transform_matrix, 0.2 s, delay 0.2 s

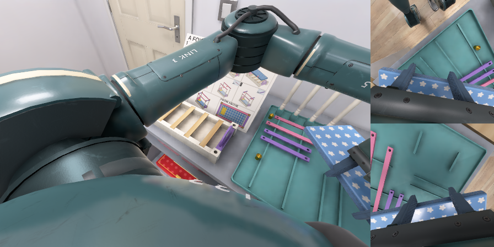R 499 -214 175, 1 -2 -100, -68 -73 0, 70. L 388 -113 173, -1 1 -100, 68 73 0, 71. Base. Head 46 49. Camera 84 56 495, 46 47 -75, 72 -70 0
right matrix: 0.733 -0.680 0.015 0.499 -0.680 -0.733 -0.017 -0.214 0.022 0.003 -1.000 0.175; gripper: 0.070
left matrix: -0.732 0.681 -0.007 0.388 0.681 0.732 0.008 -0.113 0.011 0.001 -1.000 0.173; gripper: 0.071
base: 0.000 0.000 0.000
head: 0.802 0.855

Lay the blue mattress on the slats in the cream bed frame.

right matrix: 0.736 -0.677 0.005 0.496 -0.677 -0.736 -0.010 -0.211 0.010 0.004 -1.000 0.175
left matrix: -0.730 0.683 0.001 0.391 0.683 0.730 0.001 -0.114 0.000 0.002 -1.000 0.174
base: 0.001 0.003 0.050
head: 0.800 0.855
